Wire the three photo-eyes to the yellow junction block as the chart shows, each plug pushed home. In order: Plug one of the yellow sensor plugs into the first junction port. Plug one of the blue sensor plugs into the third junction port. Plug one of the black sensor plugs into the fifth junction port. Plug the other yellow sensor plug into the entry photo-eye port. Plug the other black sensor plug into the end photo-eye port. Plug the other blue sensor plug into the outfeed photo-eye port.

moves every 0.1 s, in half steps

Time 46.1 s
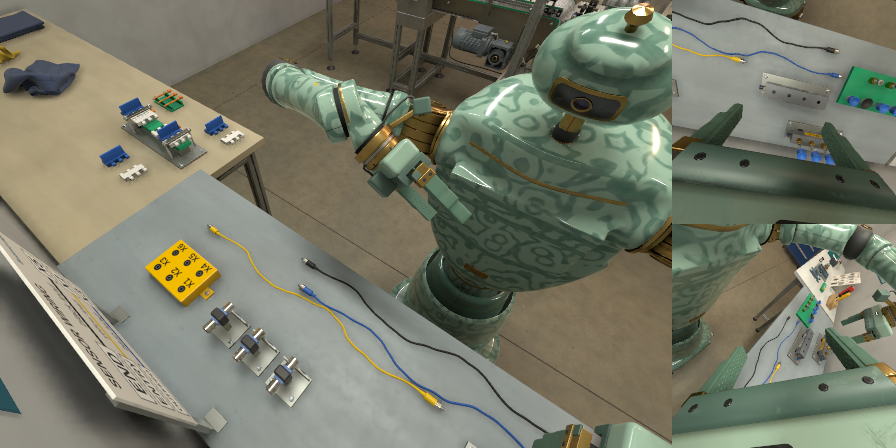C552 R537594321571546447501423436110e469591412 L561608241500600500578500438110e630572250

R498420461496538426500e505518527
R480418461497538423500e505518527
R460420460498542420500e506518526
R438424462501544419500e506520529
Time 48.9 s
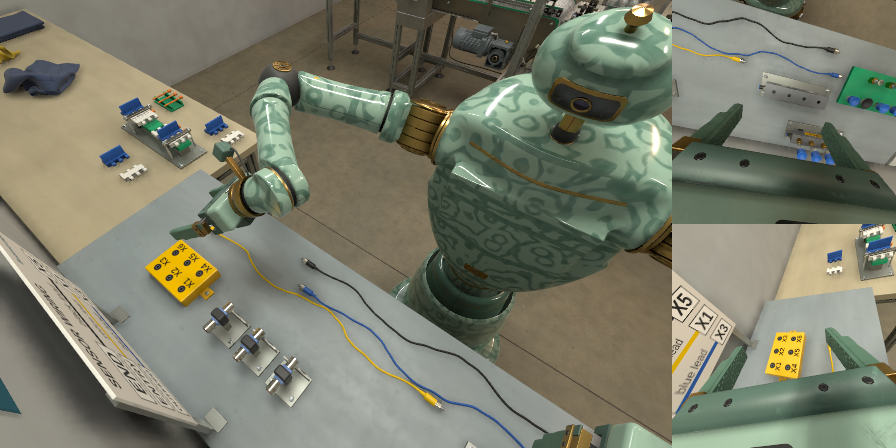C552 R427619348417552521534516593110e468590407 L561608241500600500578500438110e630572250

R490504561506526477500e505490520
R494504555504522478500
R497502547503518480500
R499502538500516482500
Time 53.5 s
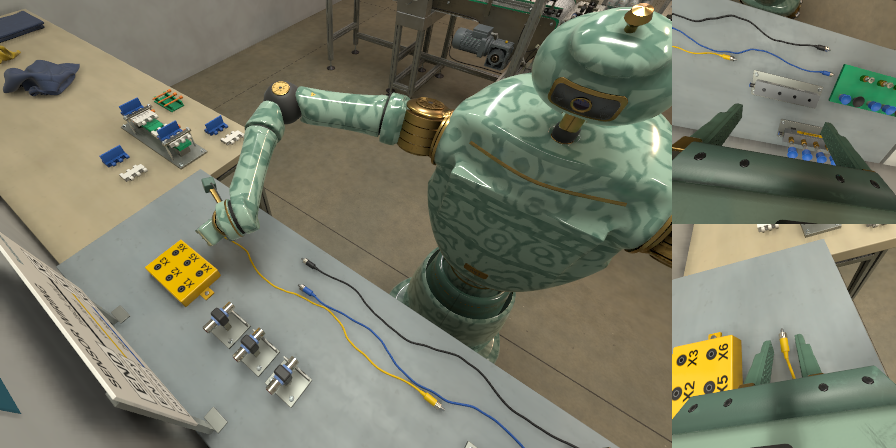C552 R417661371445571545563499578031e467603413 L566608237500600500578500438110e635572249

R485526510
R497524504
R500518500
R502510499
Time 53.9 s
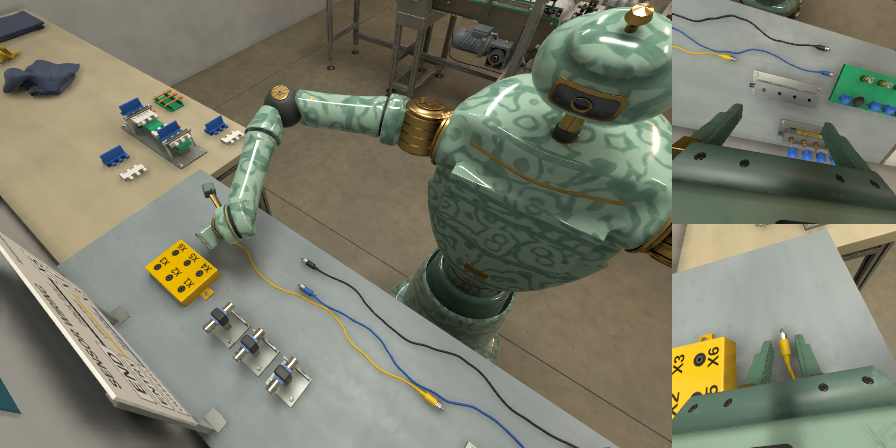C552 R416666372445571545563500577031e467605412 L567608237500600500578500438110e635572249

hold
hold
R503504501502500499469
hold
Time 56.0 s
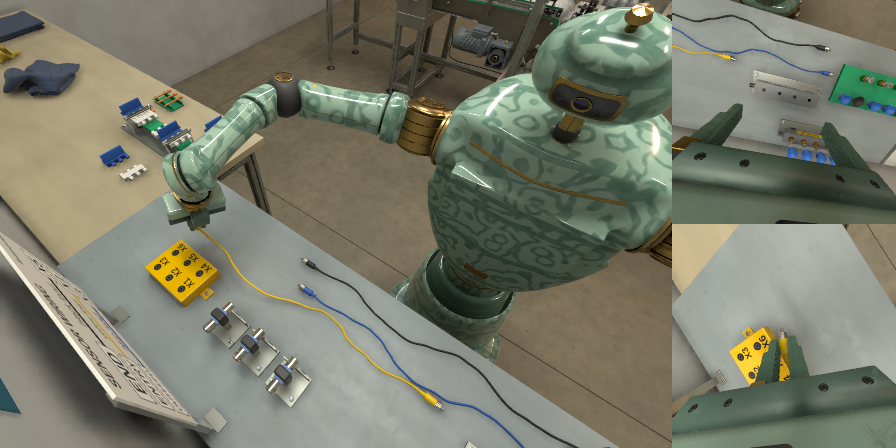C552 R415647360468593515585522548012e468599414 L566608237501600500578500438110e635572249

R498482470469518491500
R498484470469518491500
R498486470469518491500
R497488468469520491500
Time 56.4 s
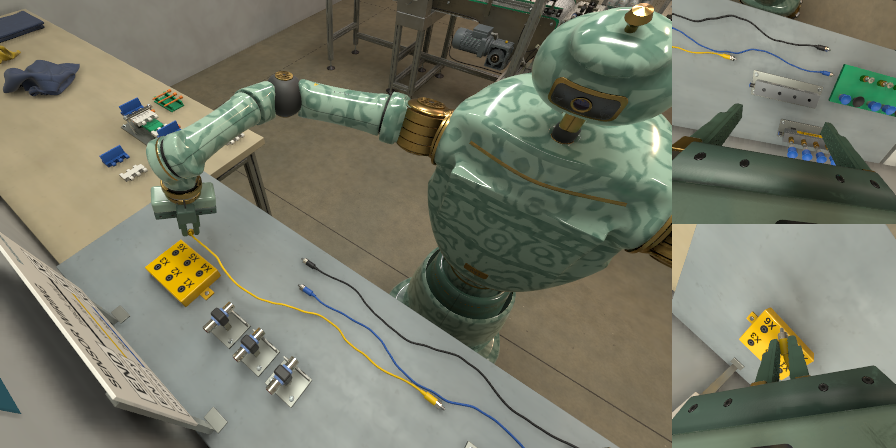C552 R414644353475597497592525530012e468599414 L567608237501600500578500438110e635572249

R497490468469518491500
R499492467469518491500
R497492468468520489500
R497492468468518489500
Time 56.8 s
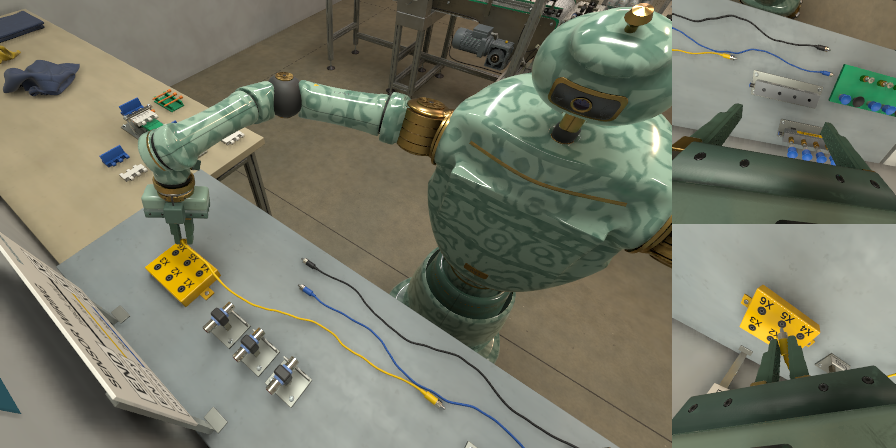C552 R413642346480595477597523510012e468600414 L567608237500600500578500438110e635572249

R497494468469518491500
R496496466469520491500
R496498466469518491500
R496500466467518492500
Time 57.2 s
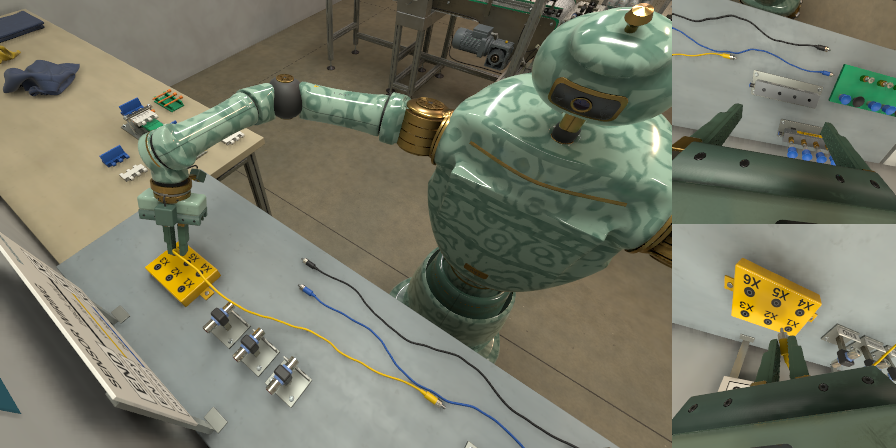C552 R412642338481589458598517492012e468601416 L567608237500600500578500438110e635572249

R497502468467520492500
R497508468469520491500
R496514466469518491500
R496518471471516492500
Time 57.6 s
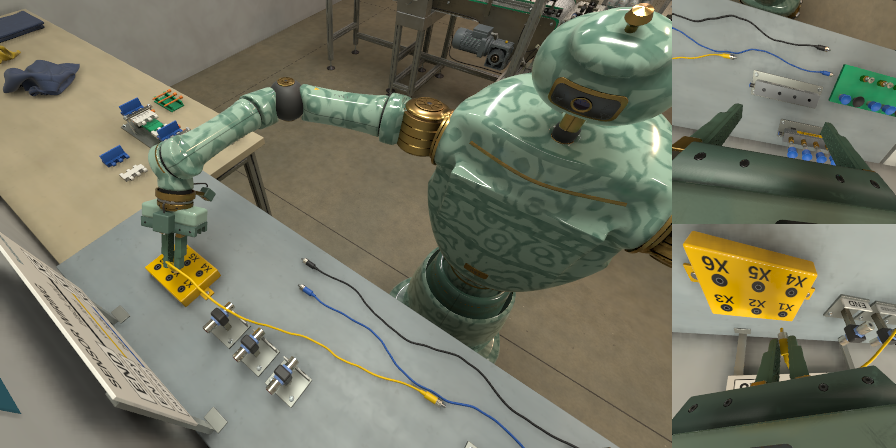C552 R411644331479578441597507475012e469604418 L567608237500600500578500438110e635572249

R497522477476514492500
R501520484482510496500e500504504
R502514490490506498500
R502506495495504498500
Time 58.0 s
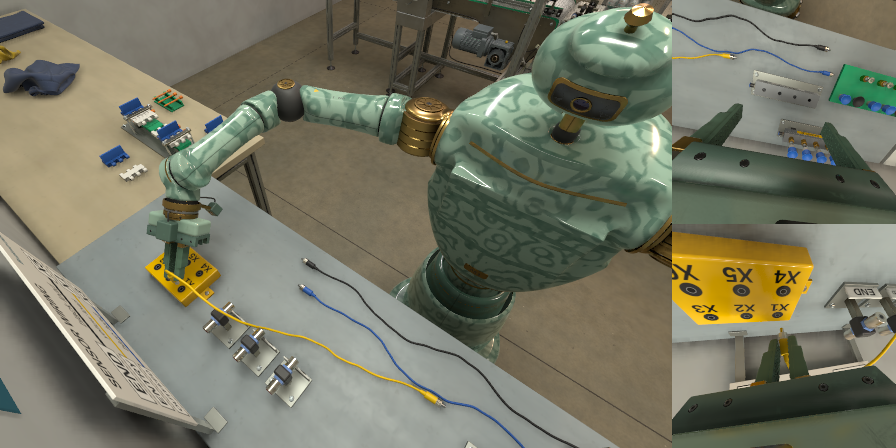C552 R410648328477571434595501468012e469606419 L567608237501600500578500438110e635573249

R501504497
hold
hold
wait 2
R499510503499500503500
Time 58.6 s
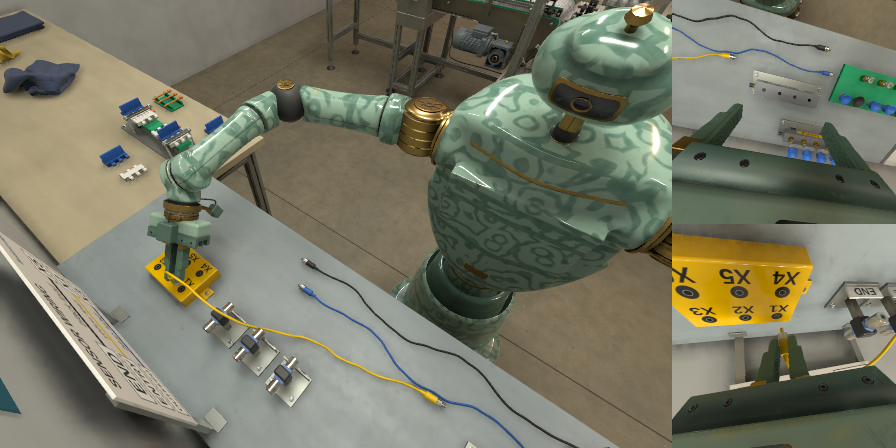C552 R410649327477571433595500468012e469606419 L566608237501600500578500438110e635572249

R497520504498500505500
R497520504
R499512503
R500508500
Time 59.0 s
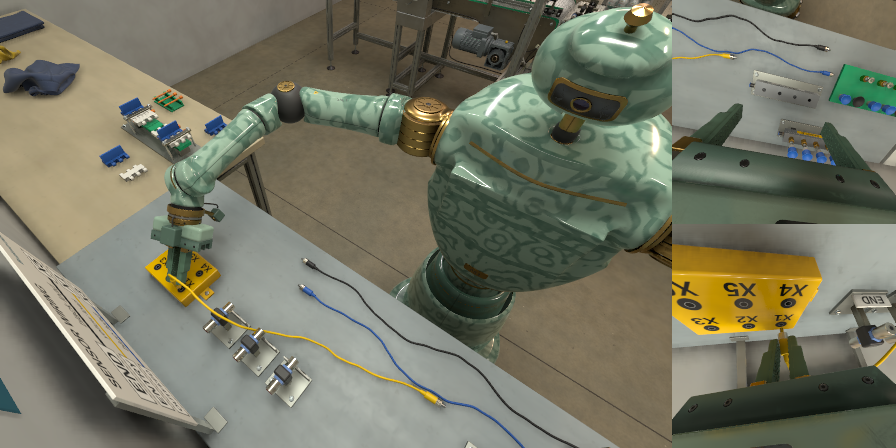C552 R410652328476570433595502468012e469607420 L566608237501600500578500438110e635572249

R500508500
R501510502
R501510502
hold
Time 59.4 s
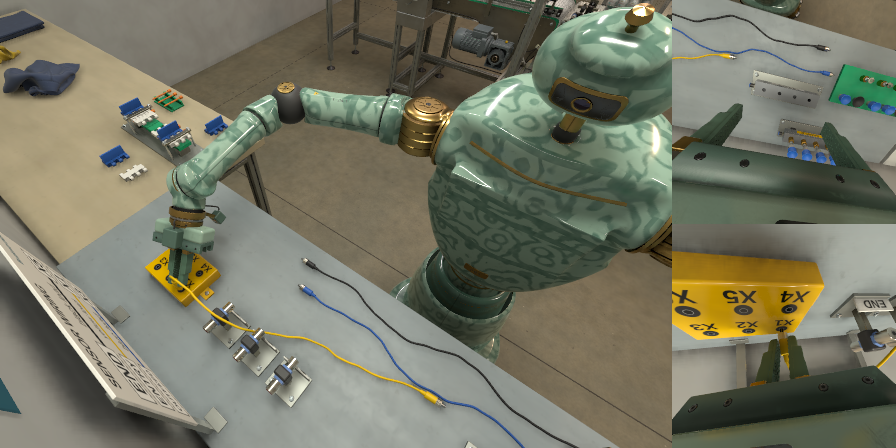C552 R410654328476570433595502468012e469608420 L567608237500600500578500438110e635572249

R500506500
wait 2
R500514500502500499500
R499524498504500498500
R499528498
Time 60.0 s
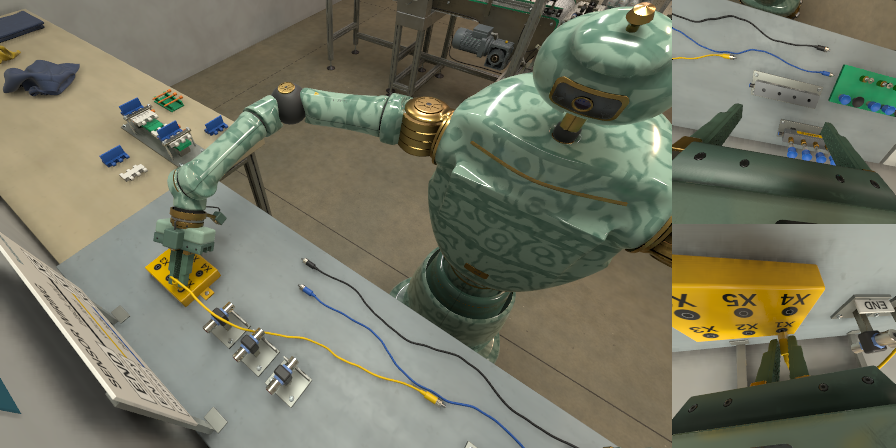C552 R410655328476570432595502468012e469608419 L567608237500600500578500438110e635572249

R499532498
R499532498505500497500
hold
hold
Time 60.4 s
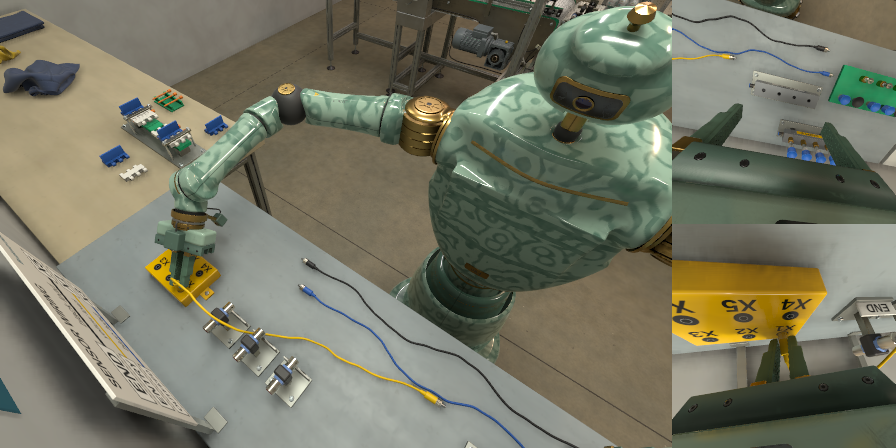C552 R410656328475569432595502468012e469609419 L567608237500600500578500438110e635573249

R500514500
R500506500504498498500
R501500502502498499500
R501494502500500500500
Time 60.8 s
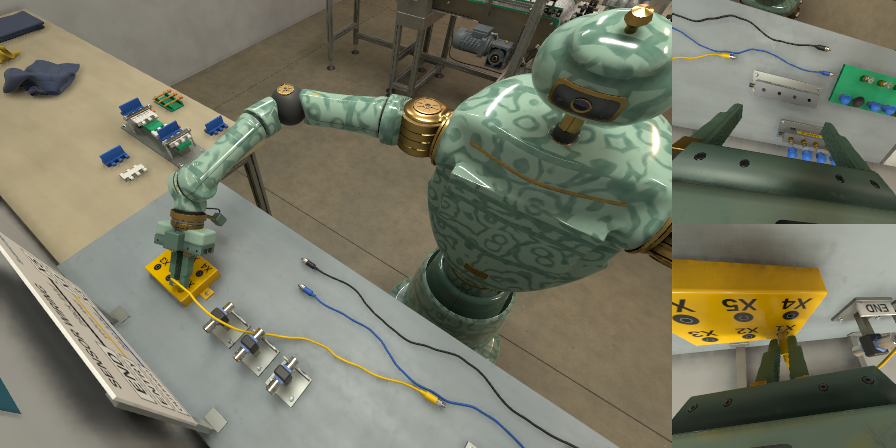C552 R410656328476570433595502468012e469609419 L567608237501600500578500438110e635573249

hold
hold
R501494502500500500519
hold
L501500502
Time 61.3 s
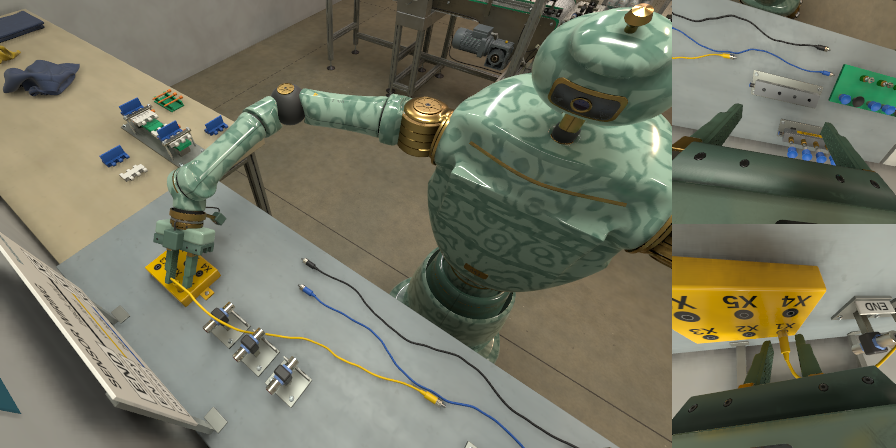C552 R410655328476570433595502468031e469608419 L567608237500600500578500438110e635572249

hold
R501498502
R505484515501498502500
R514466531504498503500
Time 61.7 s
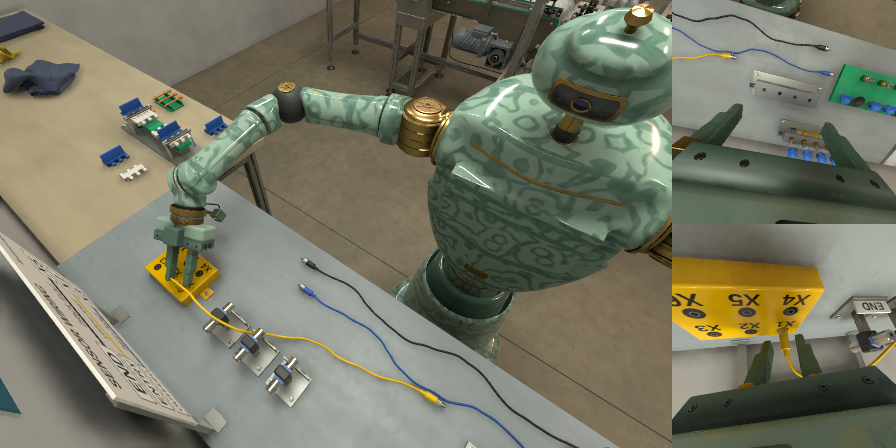C552 R410654329476570433595502468031e470608421 L566608237501600500578500438110e635572249

R528448542511494504500
R540436540519488506500
R548444523526482507500
R546458506531480509500
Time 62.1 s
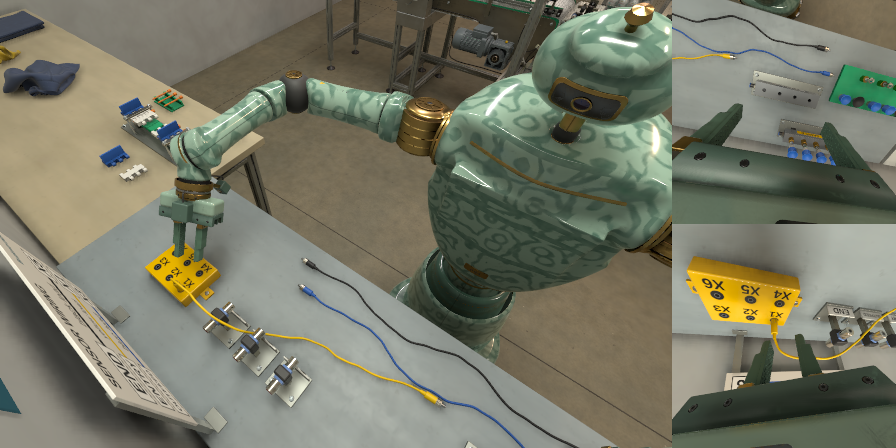C552 R419641336478578442597511479031e472605427 L567608237501600500578500438110e635572249

R546468497532480511500
R547472492532480511500
R549478491532480511500
R551484490532480511500e489474470
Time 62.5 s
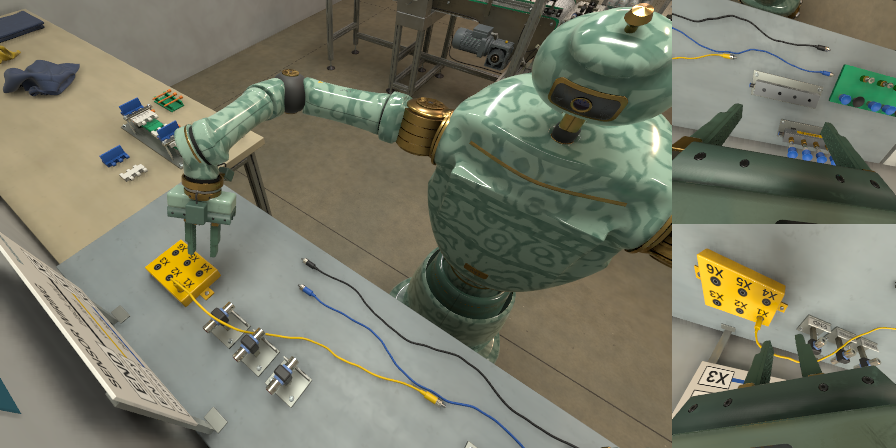C552 R429636335479589459598522497031e470602422 L566608237501600500578500438110e635572249

R551488490531480509500
R552490492531482509500
R552494492532482511500
R552496492532480511500
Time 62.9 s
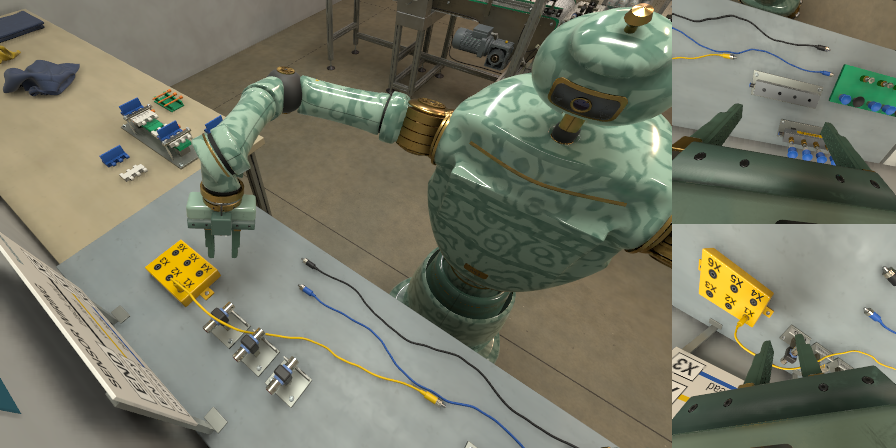C552 R440634332476595478595527516031e468597415 L566608237501600500578500438110e635572249

R554498491531480509500
R554498491531480509500
R554498491530482510500
R554498491530482510500
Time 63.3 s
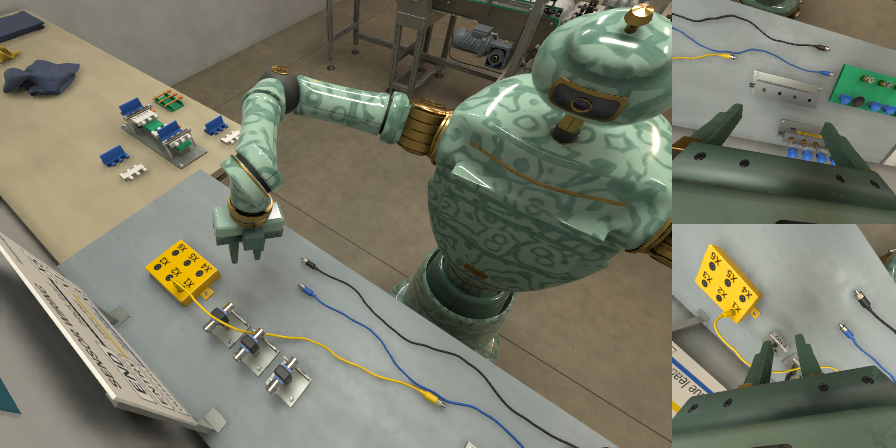C552 R452634330471596496589528536031e467591405 L566608237501600500578500438110e635572249

R554500491531482509500
R553500489532482511500
R551502490532480511500
R552506492531480509500
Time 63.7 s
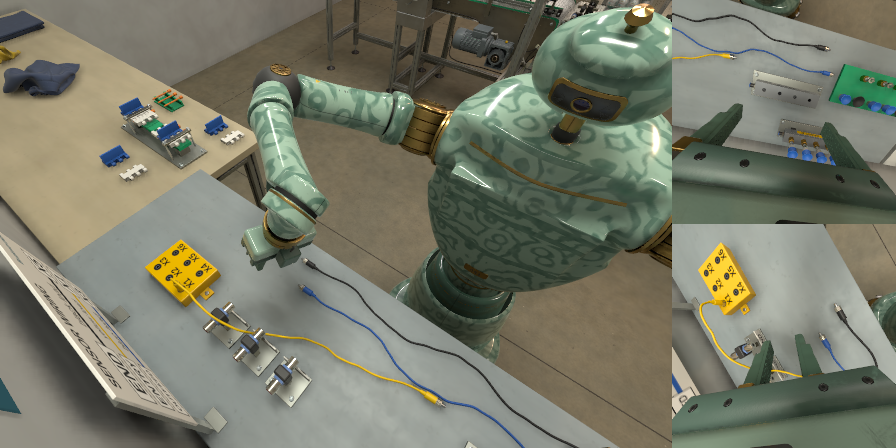C552 R463635327463592514580523555031e469584392 L566608237501600500578500438110e635572249

R552512492530482510500
R549516491530482510500
R548522489531482509500
R549530491531482509500
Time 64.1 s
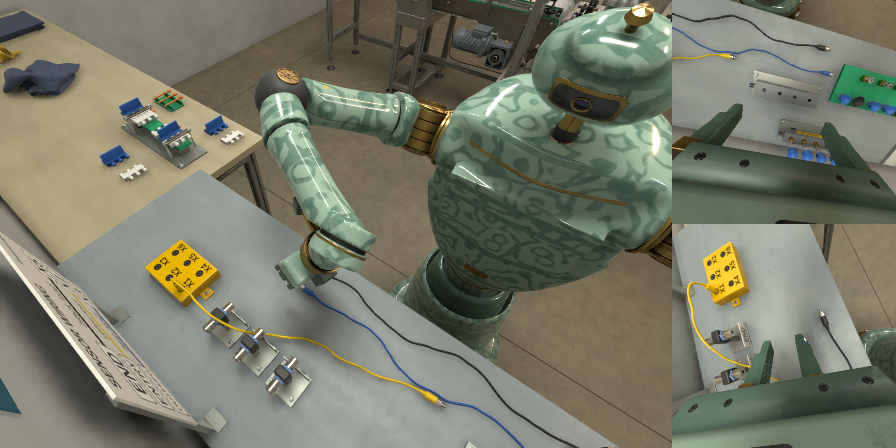C552 R474639325454584529570514570031e473578376 L566608237501600500578500438110e635572249

R547540492530482510500
R545546491529482508500
R538546492524484508500
R529540494519488506500
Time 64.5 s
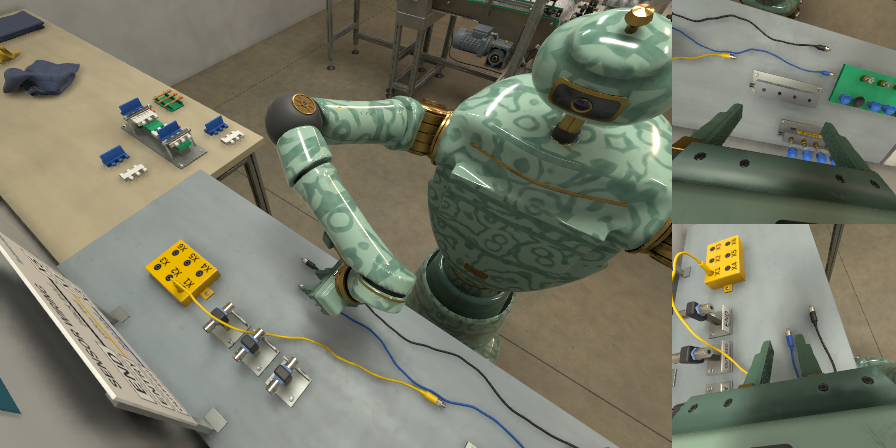C552 R483649323444573539560503580031e480579359 L566608237501600500578500438110e635572249

R519528497513492503500
R513518498507496501500
R507508501503498501500
R503502501
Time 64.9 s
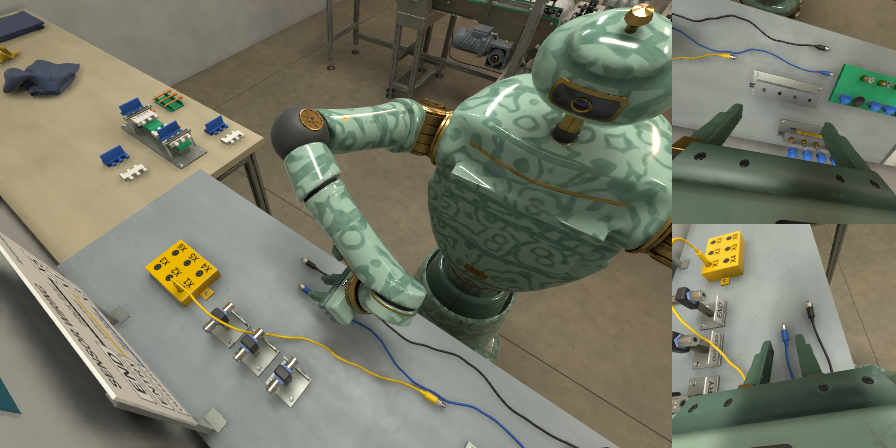C552 R486653322442570541557500582031e482581353 L566608237501600500578500438110e635572249

hold
hold
hold
R490510507
R479522515500502500500
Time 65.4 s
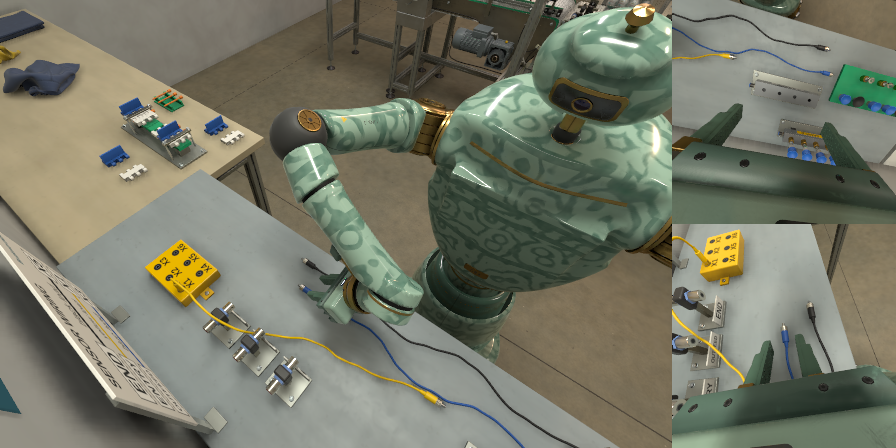C552 R484655323442571541558500582031e481582354 L567608237500600500578500438110e635572249

R469532523500504500500
R465540524500506500500
R475540517e479540515
R488536508
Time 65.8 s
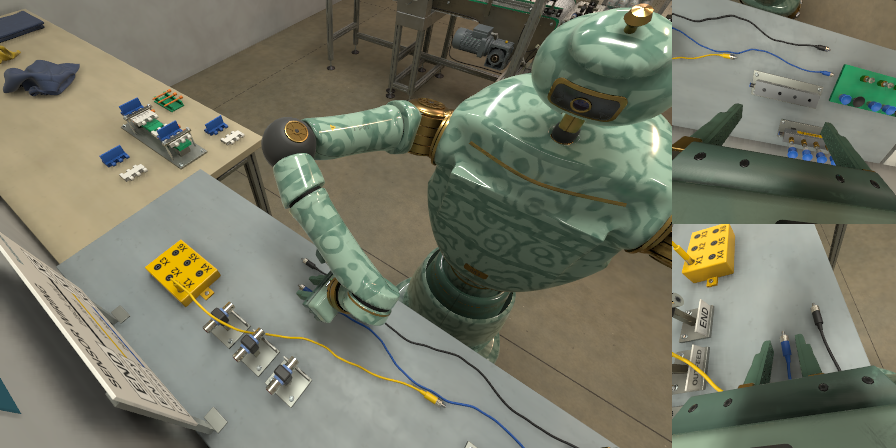C552 R478663327444571543560499580031e476589358 L566608237500600500578500438110e635573249

R499526503
R503516501
hold
hold
hold
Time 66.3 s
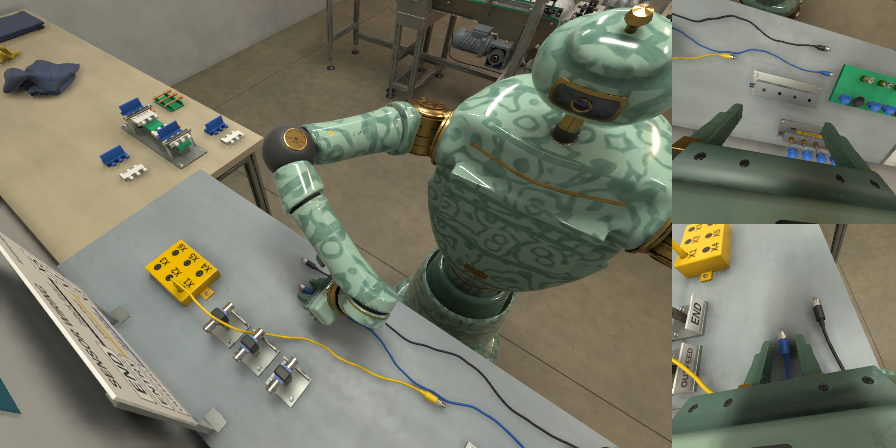C552 R478666327443570543560500580031e476592357 L566608237500600500578500438110e635573249

R500500500500500500469
hold
hold
hold
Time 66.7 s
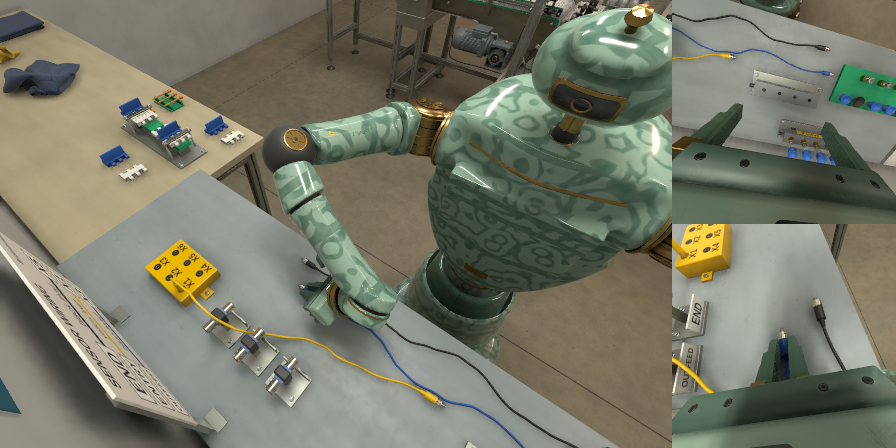C552 R478666327443570543560500580012e476592357 L566608237501600500578500438110e635573249

R495492503496502497500
R487474505491506496500
R475454504481512494500
R466436504474516493500
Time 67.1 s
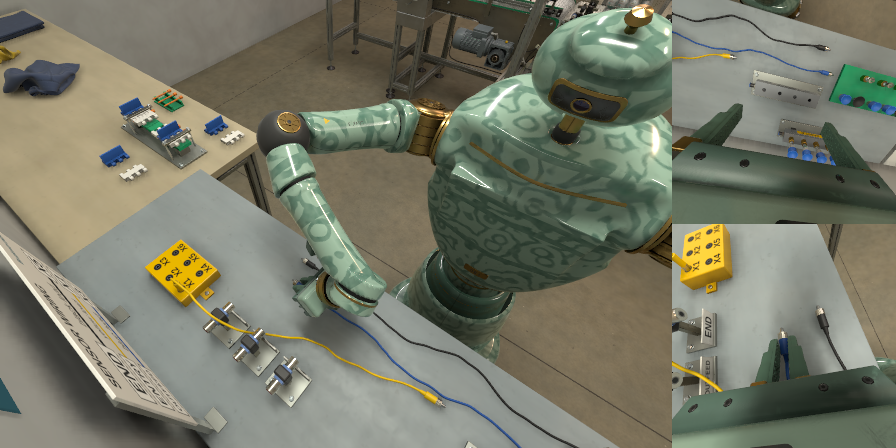C552 R474659328449576539565505576012e473589364 L566608237500600500578500438110e635573249

R458434506471518492500
R453444508470518490500
R450458507470518490500
R450470507470518490500
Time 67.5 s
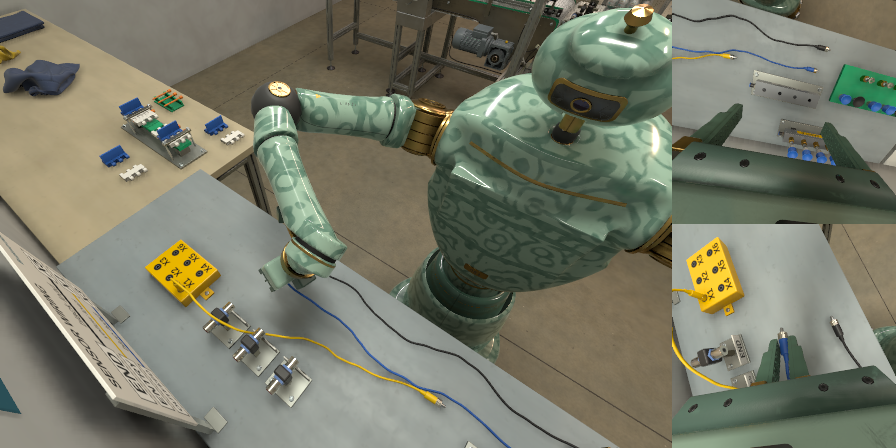C552 R463648329459587527576516563012e469586381 L566608237500600500578500438110e635573249

R448478508471518492500
R447484511469520491500
R447490511469520491500
R446492509469518491500
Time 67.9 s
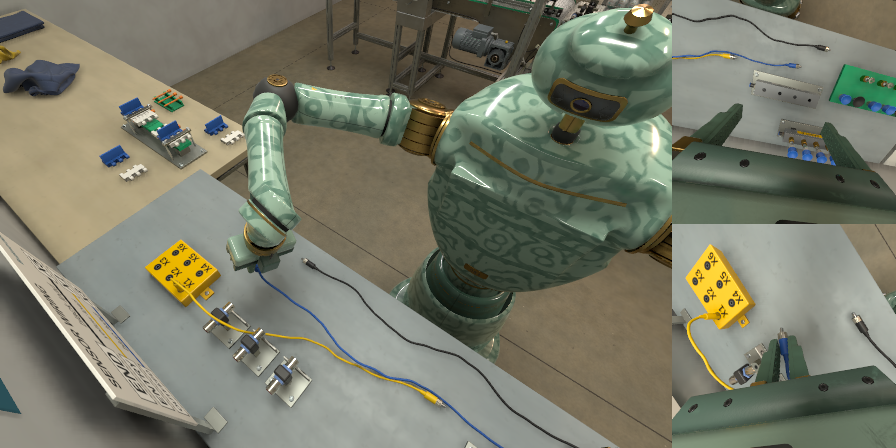C552 R451645331468594511585523547012e467591396 L566608237500600500578500438110e635573249

R448494508470518490500
R446494509470518490500
R446492509469518491500
R446492509469520491500
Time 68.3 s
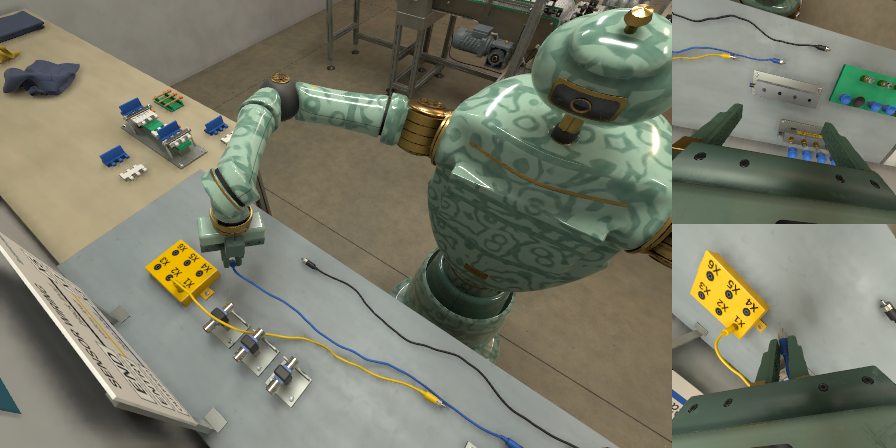C552 R441644333475597495591525531012e467596406 L566608237500600500578500438110e635573249

R446492509469520491500
R445492507470518493500
R445492507469518491500
R444490508469518491500
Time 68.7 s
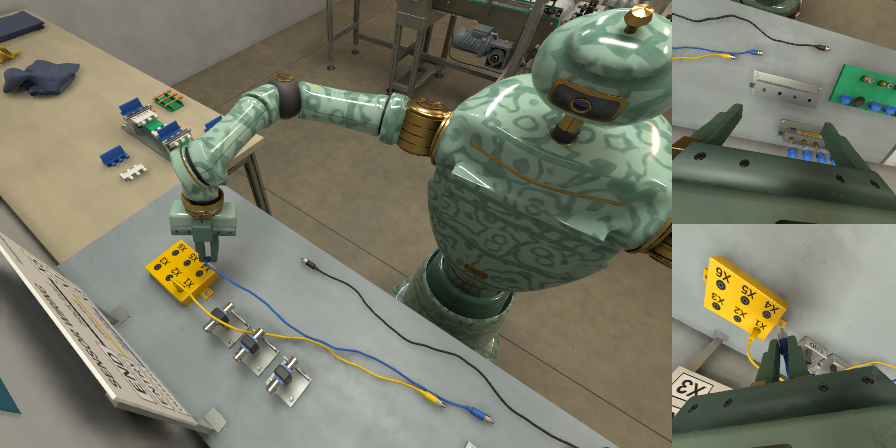C552 R427642335480594474597523509012e468600414 L566608237500600500578500438110e635573249

R445490510470520490500
R445488510470520490500
R444490508469518491500
R442492509469518491500
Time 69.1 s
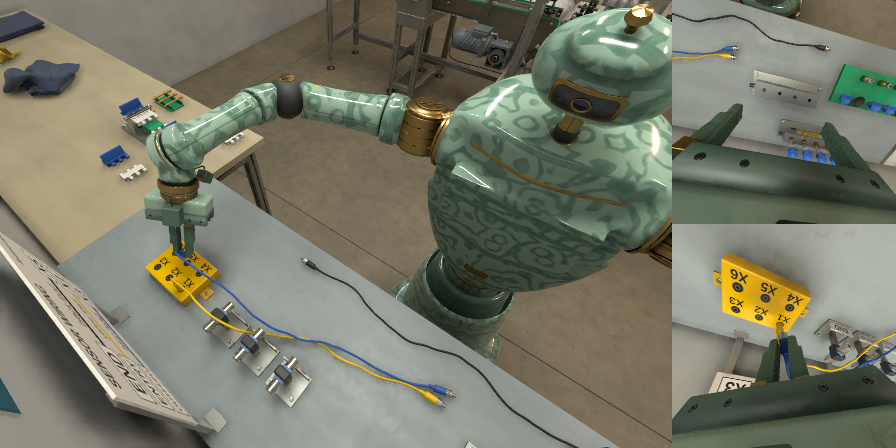C552 R416640337481589458598517493012e469602417 L566608237500600500578500438110e635573249

R440498510469520491500
R438506511470520493500
R437514512471518492500
R440524510474516493500
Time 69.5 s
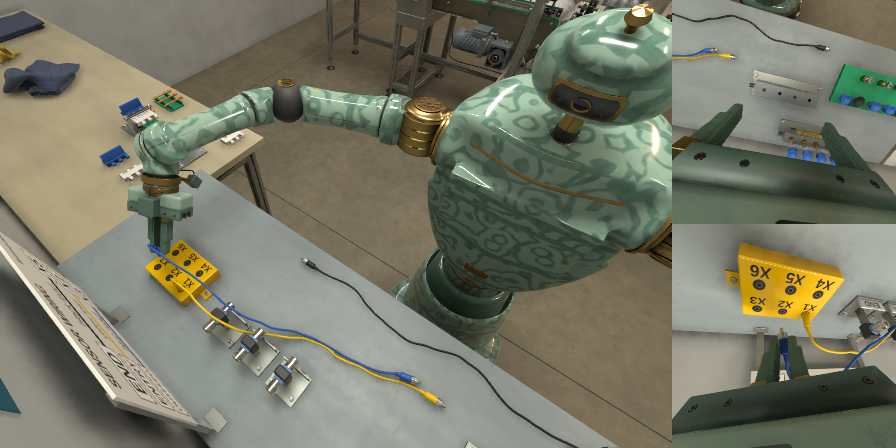C552 R400642340480578440597506475012e469605418 L566608237500600500578500438110e635573249

R450526507479514495500
R463524507485510497500
R476518506489506496500
R486510503493504499500
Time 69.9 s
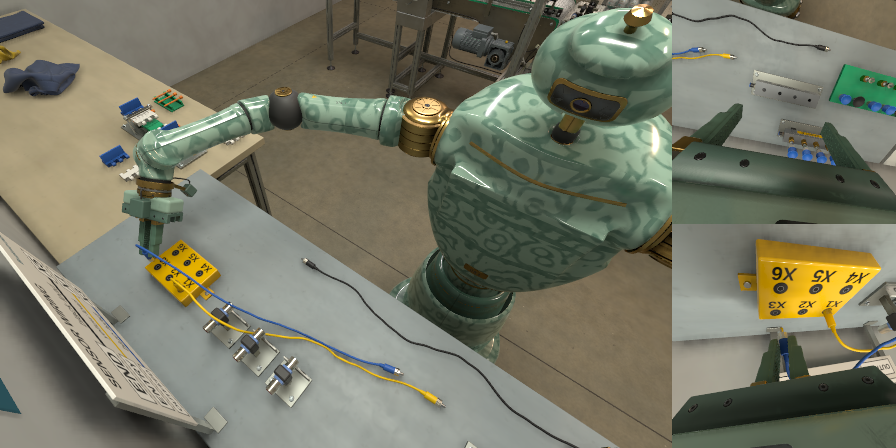C552 R393647342478571434595500468012e468608415 L566608237500600500578500438110e635573249

R494506501497502499500
R498502501
R500500500
hold
hold
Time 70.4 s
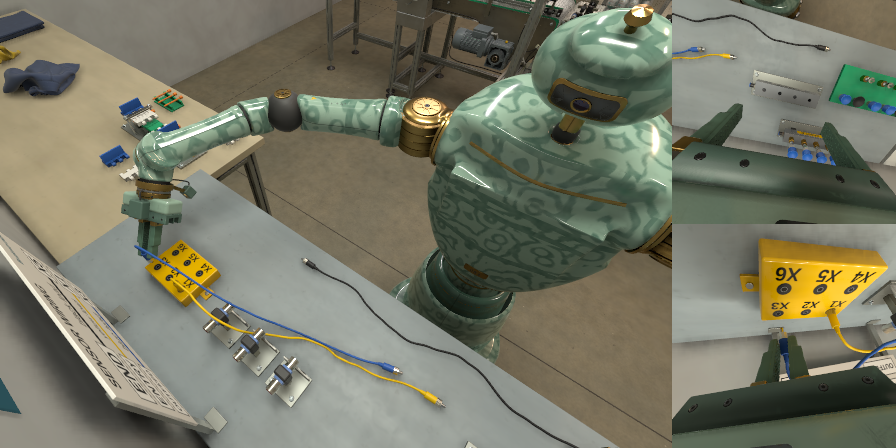C552 R392648342477571433595500468012e467609414 L566608237501600500578500438110e635573249

hold
R501512502499500503500
R502526504498500505500
R502524504
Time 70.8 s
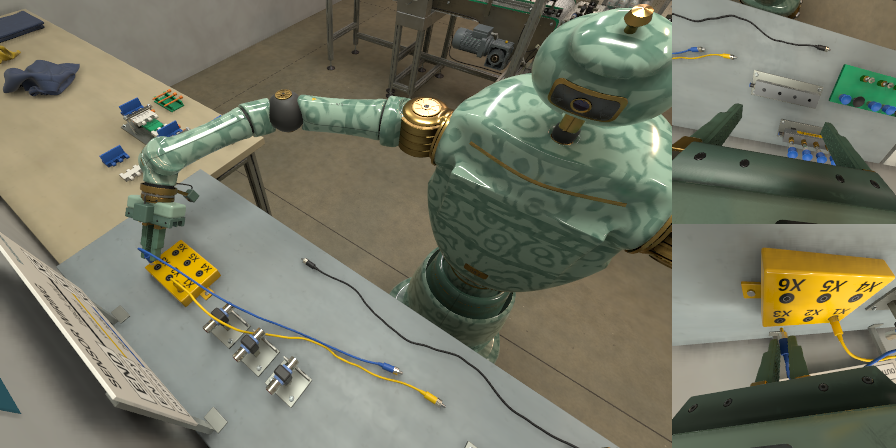C552 R392652342476570433595502468012e468610415 L566608237501600500578500438110e635573249

R501514502
R503508501
R503508501
R501510502
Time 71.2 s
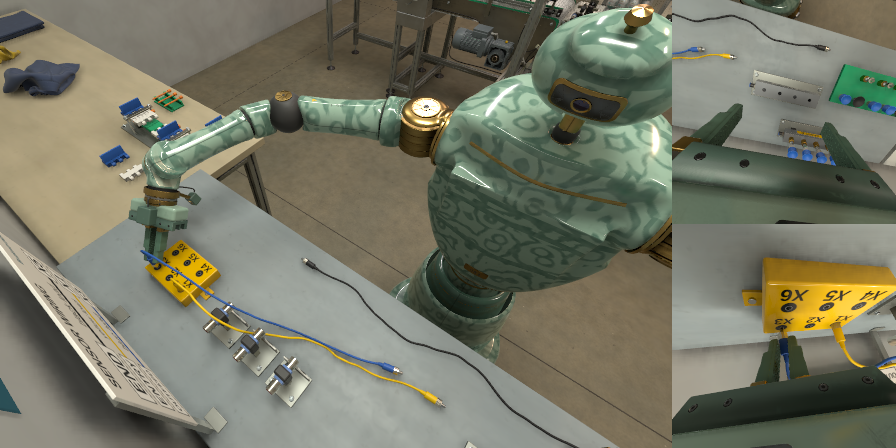C552 R392654342476570433595502468012e468611415 L566608237501600500578500438110e635573249

R500510500
R500508500
hold
hold
hold
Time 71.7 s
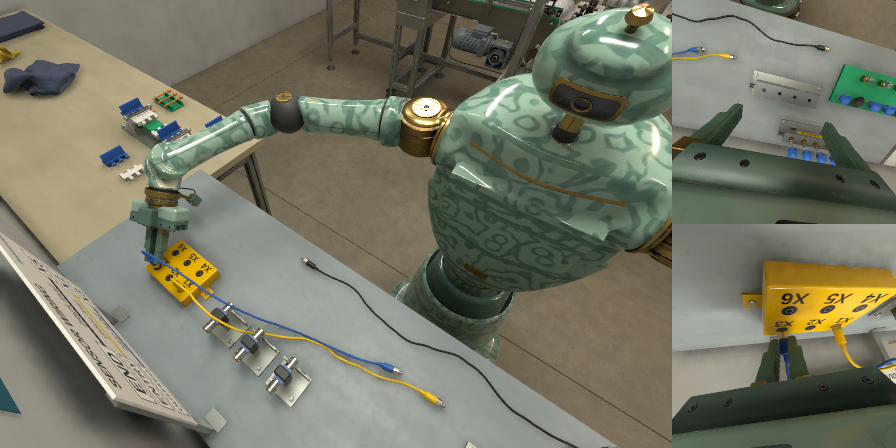C552 R392655342476570433595502468012e468611415 L567608237500600500578500438110e635573249

R500514500
R499524498504500498500
R499528498
R499528498506500499500
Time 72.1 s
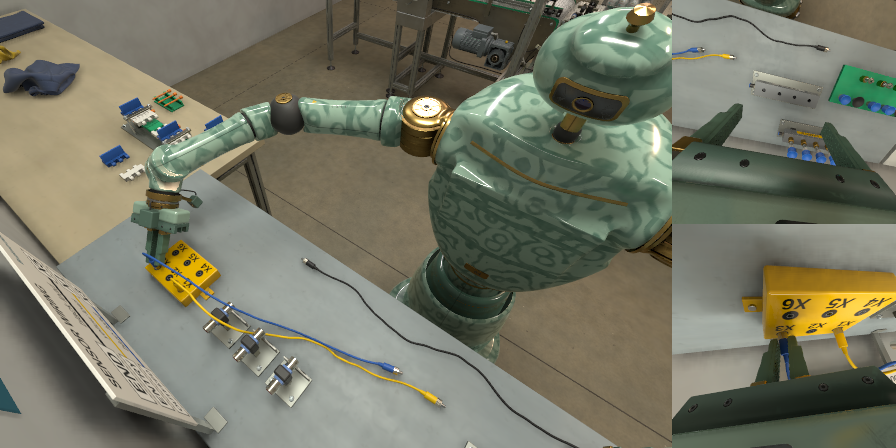C552 R392656342475570433595502467012e468612415 L567608237500600500578500438110e635573249

R499526498
hold
hold
R500516500504498498500
R501506502e500492500
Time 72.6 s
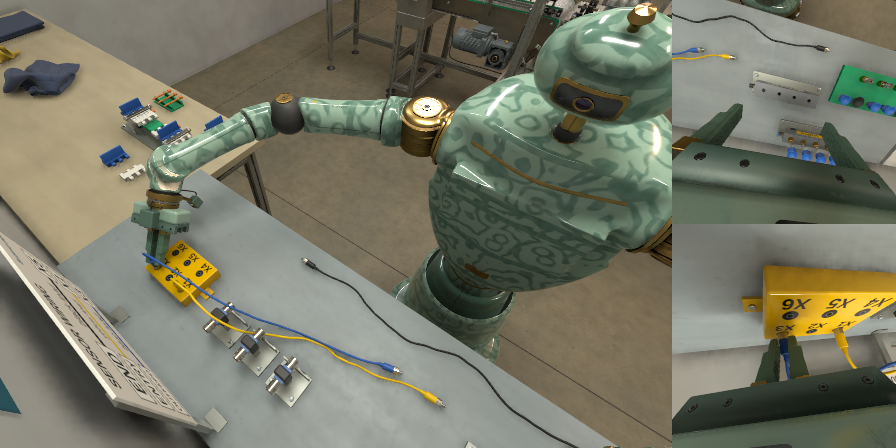C552 R392656342475570433594502467012e468612415 L567608237500600500578500438110e635573249

R501500502502498499500
R501494502500500500500
hold
hold
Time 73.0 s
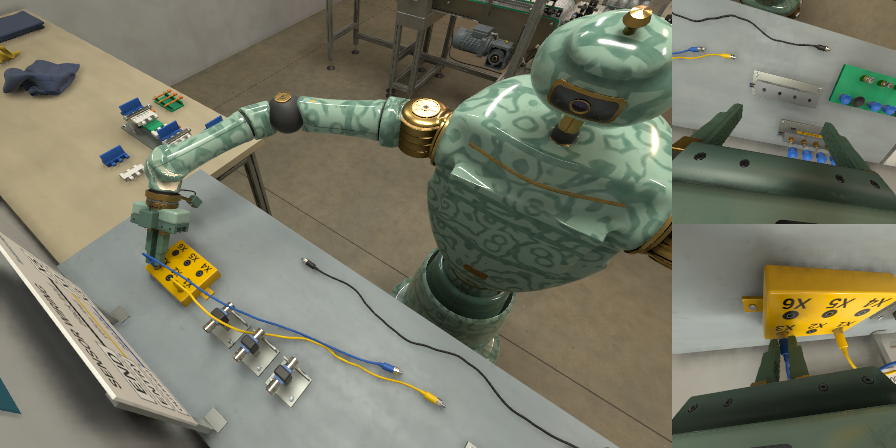C552 R392656342476570433595502468012e468611415 L566608237501600500578500438110e635573249

R501494502500500500519
hold
hold
hold
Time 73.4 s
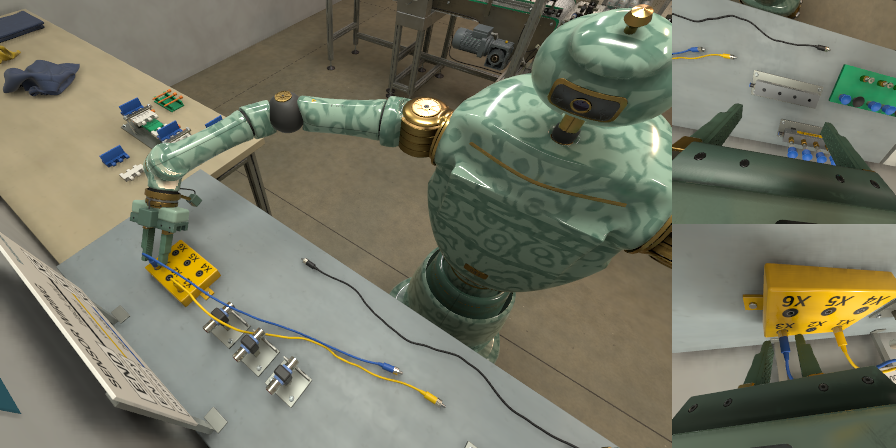C552 R392655342476570433595502468031e468611415 L566608237500600500578500438110e635573249

R502498504
R508484516
R515466530503498501500
R530446541511494504500
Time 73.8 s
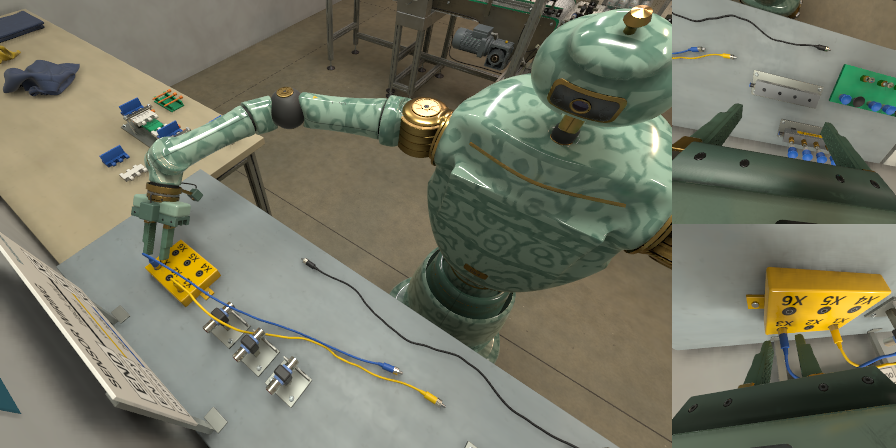C552 R394652346476571434595502468031e469609419 L566608237501600500578500438110e635573249

R546436542519488506500
R556444526524482508500
R559458506530480510500
R559468497532480511500
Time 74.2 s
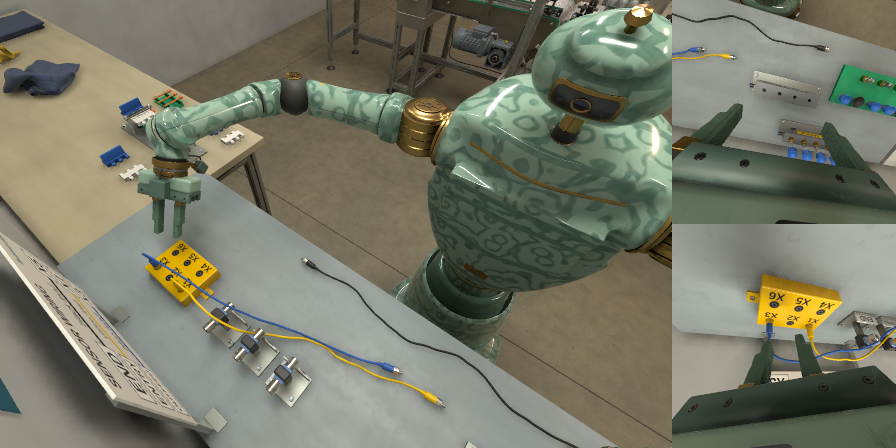C552 R405640351478580444597513480031e472606427 L566608237501600500578500438110e635573249

R560474494534480510500
R562480493534480510500
R562484493532480511500
R563488492532480511500
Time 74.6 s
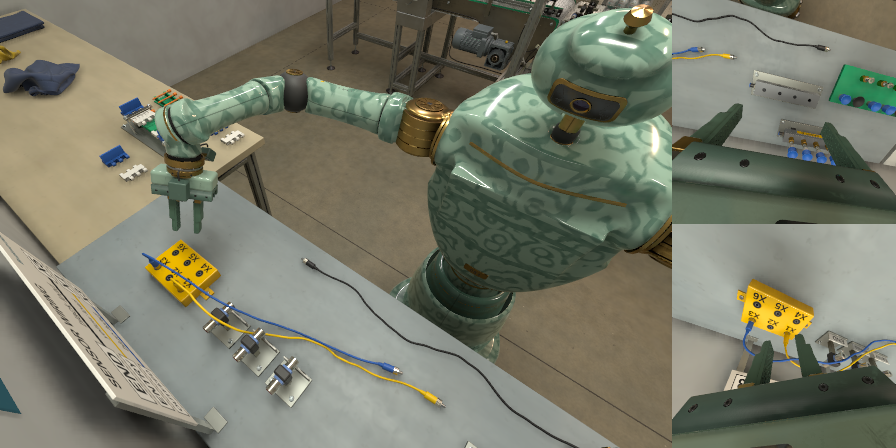C552 R418636350478590462597523498031e472604426 L566608237501600500578500438110e635573249

R565492492531480509500
R565494492531480509500
R568498492533480508500
R568500492534478510500
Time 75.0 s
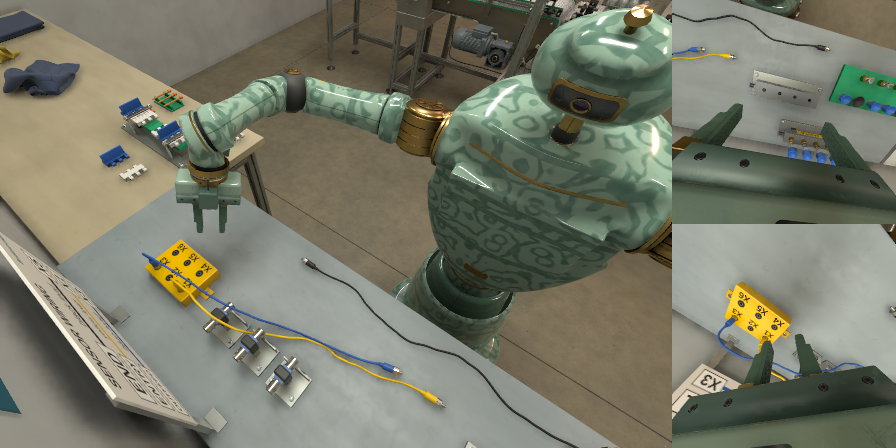C552 R432634348476595480594528518031e470602423 L566608237501600500578500438110e635573249

R568500492534478510500e490478471
R568500492533480508500
R565498492531480509500
R565500492532480511500
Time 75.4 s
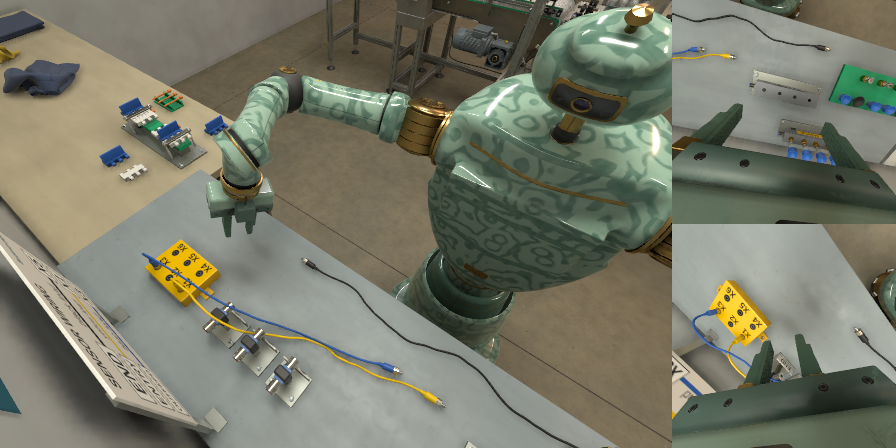C552 R446634346470595499588528539031e469598416 L566608237501600500578500438110e635572249

R567500491534480510500
R567500491533480508500
R565504492531480509500
R563510492532482511500e504450437
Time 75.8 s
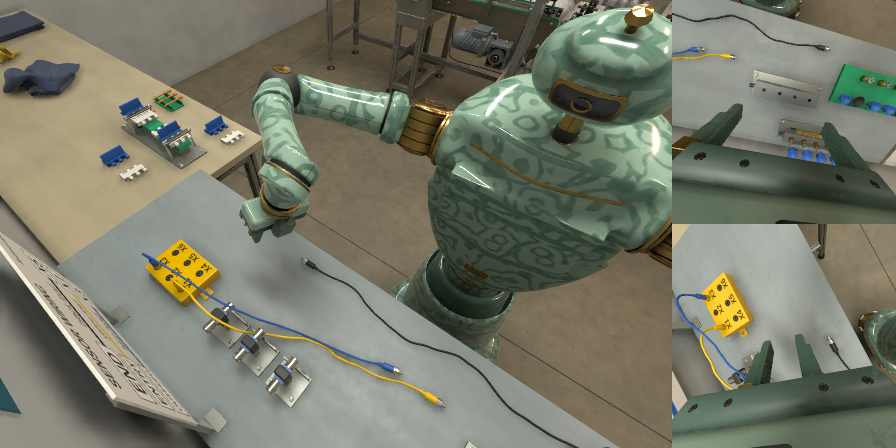C552 R460635343462591516579522558031e468591405 L566608237501600500578500438110e635573249

R565514492532482511500e511438429
R563520492531482509500e517444422
R563530495531482509500e517460415
R562544493531482509500
